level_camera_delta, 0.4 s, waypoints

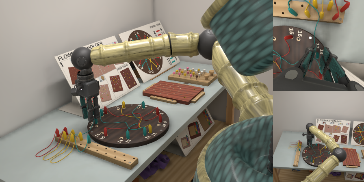R -219 549 1096, 1 100 -1, -70 1 71, 23. Camera 618, -3 39 92, 100 6 0

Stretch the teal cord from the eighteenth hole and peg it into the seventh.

R496473431501499500500
